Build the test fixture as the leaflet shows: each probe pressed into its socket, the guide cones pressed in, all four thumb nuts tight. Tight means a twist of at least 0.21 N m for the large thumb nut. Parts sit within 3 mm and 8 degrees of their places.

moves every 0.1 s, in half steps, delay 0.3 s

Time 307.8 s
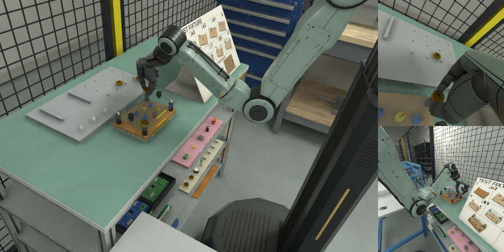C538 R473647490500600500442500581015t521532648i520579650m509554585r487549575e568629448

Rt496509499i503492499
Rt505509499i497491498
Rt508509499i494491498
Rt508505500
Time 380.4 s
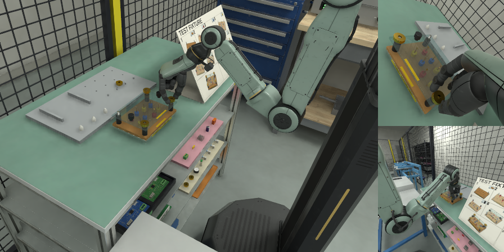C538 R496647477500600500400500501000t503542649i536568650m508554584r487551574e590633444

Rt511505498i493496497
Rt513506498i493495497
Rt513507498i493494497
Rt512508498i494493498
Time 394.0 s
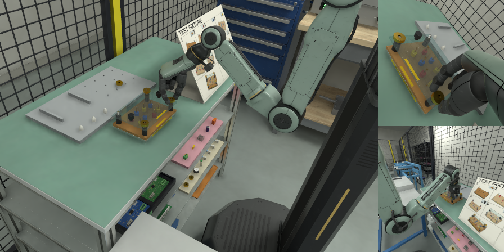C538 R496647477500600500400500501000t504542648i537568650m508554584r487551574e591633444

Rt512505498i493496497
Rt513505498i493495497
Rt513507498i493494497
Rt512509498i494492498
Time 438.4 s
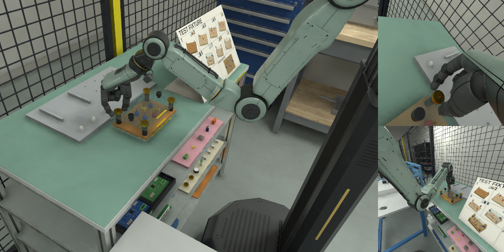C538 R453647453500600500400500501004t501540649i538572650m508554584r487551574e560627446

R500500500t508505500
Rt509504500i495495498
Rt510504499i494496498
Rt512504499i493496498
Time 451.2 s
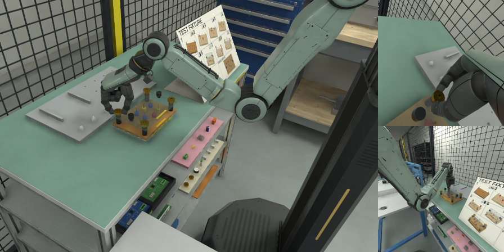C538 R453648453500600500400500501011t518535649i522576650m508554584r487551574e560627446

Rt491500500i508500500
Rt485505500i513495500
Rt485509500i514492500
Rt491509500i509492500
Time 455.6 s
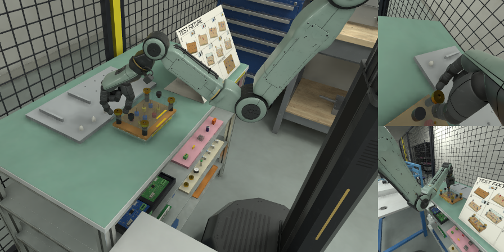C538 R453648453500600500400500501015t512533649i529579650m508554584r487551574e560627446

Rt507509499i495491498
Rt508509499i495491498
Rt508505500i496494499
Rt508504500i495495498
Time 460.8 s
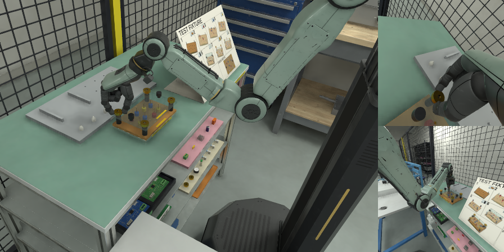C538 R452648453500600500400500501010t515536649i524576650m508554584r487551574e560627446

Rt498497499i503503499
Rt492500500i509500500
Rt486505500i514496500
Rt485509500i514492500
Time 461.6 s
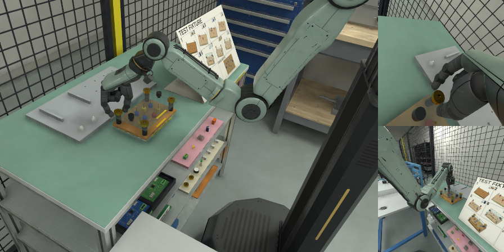C538 R453648453500600500400500501010t505536649i536576650m508554584r487551574e560627446

Rt508505500i496494499
R500500500t508504500i495495498
Rt509504500i494495498
Rt511504499i494496498
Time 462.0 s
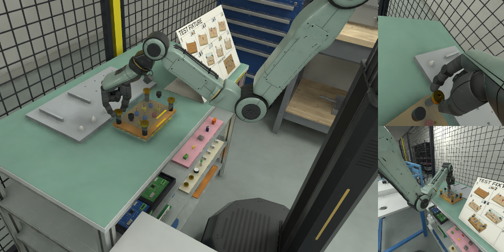C538 R453648453500600500400500501000t504543648i536569650m508554584r487551574e560627446

Rt512504498i494496497
Rt512505498i493495497
Rt512507498i493494497
Rt511508498i494493498
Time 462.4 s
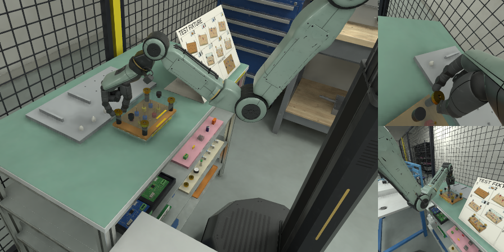C538 R453648453500600500400500501005t507539649i531572650m508554584r487551574e560627446

Rt510509498
Rt505499500i498501500
Rt503496500i500504500
Rt500496499
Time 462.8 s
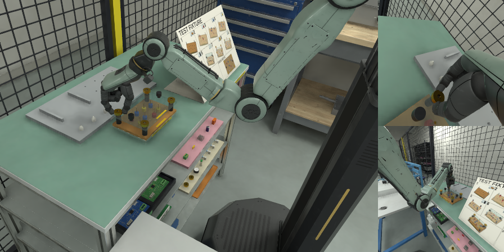C538 R453648453500600500400500501011t516535649i522576650m508554584r487551574e560627446

Rt494499500i506501500
Rt487503500i512497500
Rt484508500i515493500
Rt488509499i511491499
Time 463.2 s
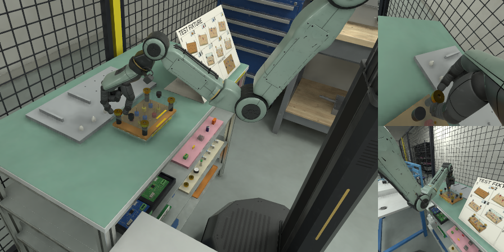C538 R453648453500600500400500501016t518532648i522580650m508554584r487551574e560627446

Rt496509500i504492499
Rt504509500i497491499
Rt508509499i494491498
Rt509506499i495493498
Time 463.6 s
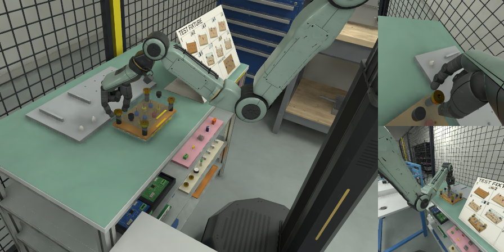C538 R453648453500600500400500501005t501539648i538572650m508554584r487551574e560627446

Ri496494498
Rt509505500i495495498
Rt510505499i494495497
Rt512505499i493495497
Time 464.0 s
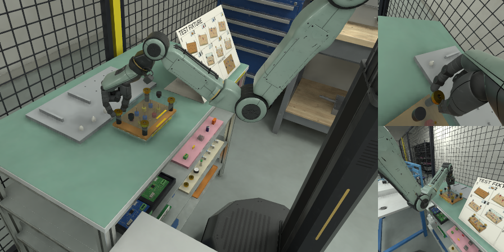C538 R453648453500600500400500501000t504542648i535569650m508554584r487551574e560627446

Rt512505498i493494497
Rt512506498i493493497
Rt511507498i494492497
Rt510508498
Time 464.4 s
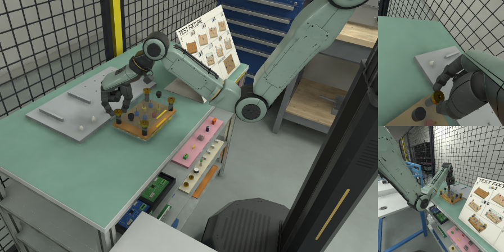C538 R453648453500600500400500501006t509538649i530574650m508554584r487551574e560627446

Rt505499500i498500500
Rt503497500i499503500
Rt502496500i500504500
Rt497497500i503503500
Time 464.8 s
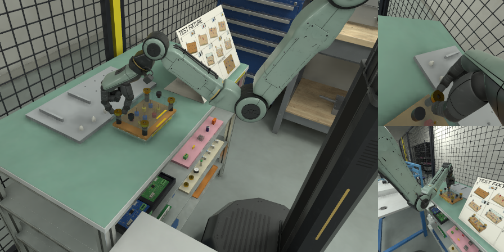C538 R453648453500600500400500501010t517536649i521576650m508554584r487551574e560627446

Rt490501500i510499500
Rt484506500i514495500
Rt485509499i513492499
Rt492509499i507492499
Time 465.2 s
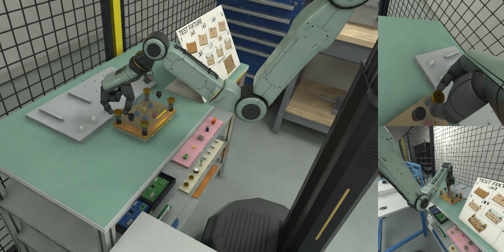C538 R453648453500600500400500501016t519532649i522580650m508554584r487551574e560627446

Rt501509500i500492499
Rt507509500i495491499
Rt508508499i494491498
Rt508504500i496495499
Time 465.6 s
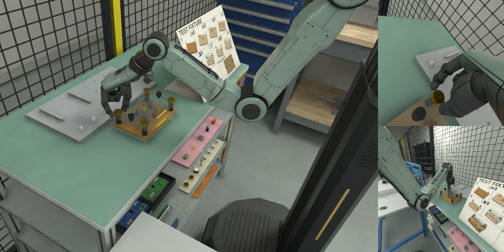C538 R453648453500600500400500501002t501541648i538571649m508554584r487551574e560627446

Rt509504500i496495498
Rt510503499i495496497
Rt511504498i494496497
Rt511504498i493495497
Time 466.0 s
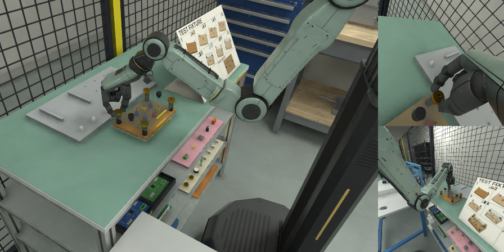C538 R453648453500600500400500501000t504543649i535569650m508554584r487551574e560627446

Rt511505499i493495498
Rt512506499i494494498
Rt511508498i495493498
hold
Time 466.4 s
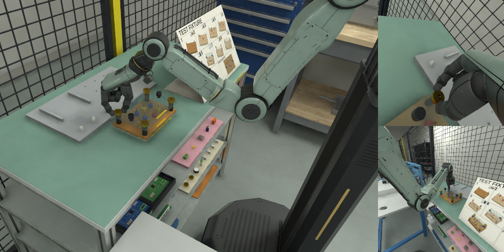C538 R453648453500600500400500501007t510538648i528574650m508554584r487551574e560627446

Rt504498500i498502500
Rt502495500i500505500
Rt500496500i502504500
R500502500t493499500i507501500
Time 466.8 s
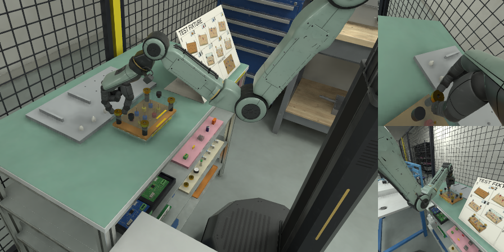C538 R453648453500600500400500501010t517536649i521576650m508554584r487551574e560627446

Rt487504500i513496500
Rt484508500i515492500
Rt489509499i510492499
Rt497509499i502492499
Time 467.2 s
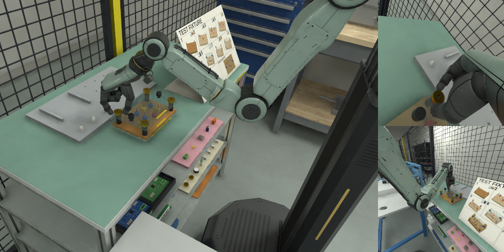C538 R453648453500600500400500501016t515532649i526580650m508554584r487551574e560627446

Rt504509499i496491498
Rt508509499i494491498
Rt508505500i495494498
Rt508504500i496495498
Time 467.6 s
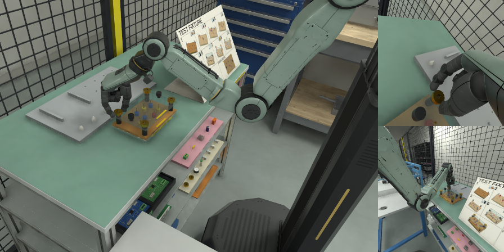C538 R453648453500600500400500501001t502542648i538570649m508554584r487551574e560627446

R500500500t509504500i495495498
Rt510504499i494496498
Rt512504499i494496498
Rt512505498i493495497
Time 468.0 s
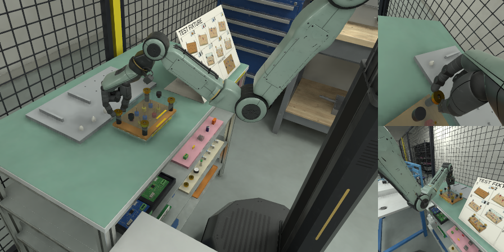C538 R453648453500600500400500501000t504542648i534570650m508554584r487551574e560627446

Rt513506498i494494497
Rt512507498i494493497
Rt511508498
Rt506499500i497501500
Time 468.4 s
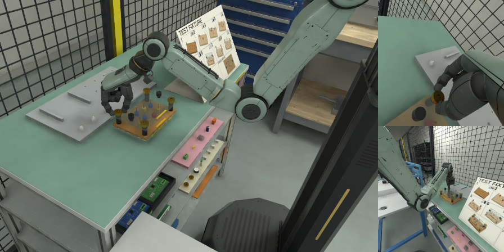C538 R453648453500600500400500501008t510538648i527575650m508554584r487551574e560627446

Rt505496500i499504500
Rt502496500i500504500
Rt496497500i505502500
Rt489501500i511498500
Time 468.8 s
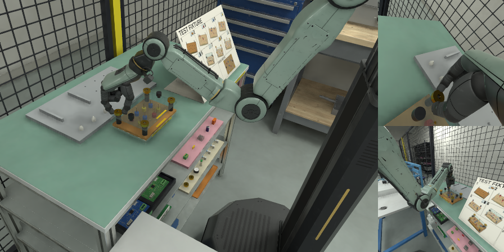C538 R453648453500600500400500501012t517535649i521577650m508554584r487551574e560627446

Rt484506500i514494500
Rt486509500i512492500
Rt494509500i505492500
Rt502509500i498491499
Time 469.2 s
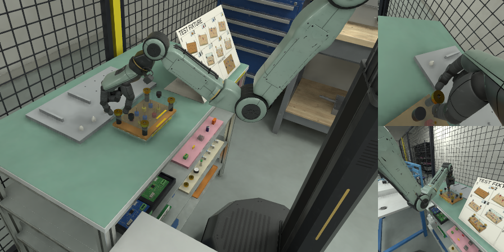C538 R453648453500600500400500501014t511533649i530578650m508554584r487551574e560627446

Rt508510499i495491497
Rt509506500i495494498
hold
Rt509504499i496495498
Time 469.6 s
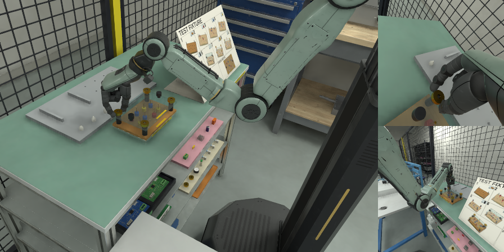C538 R453648453500600500400500501000t503543649i537569650m508554584r487551574e560627446

Rt510503499i495496498
Rt511503499i493496498
Rt513504499i493496498
Rt513505499i493495498
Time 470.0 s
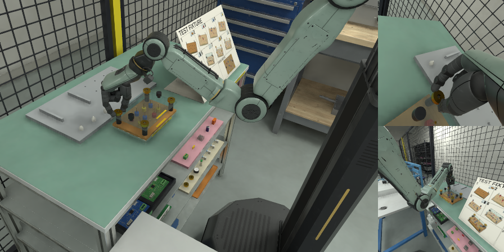C538 R453648453500600500400500501000t505543648i534570650m508554584r487551574e560627446

Rt514506498i494494497
Rt513507498i495493497
Rt509507498
Rt507504499i498496498
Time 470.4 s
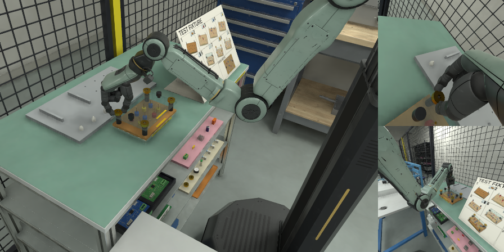C538 R453648453500600500400500501007t510538648i526574650m508554584r487551574e560627446

Rt506498500i499503500
Rt506495500i499505500
hold
hold
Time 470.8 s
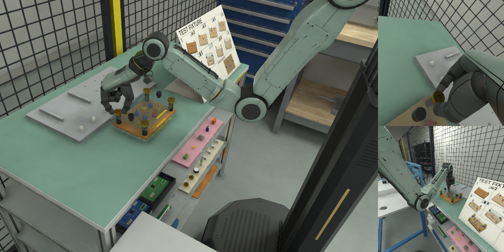C538 R452648453500600500400500500010t514536648i521576649m508554584r487551574e560627446

hold
hold
R500500500
Rm500500503r500499503
Rt500500501r500498505
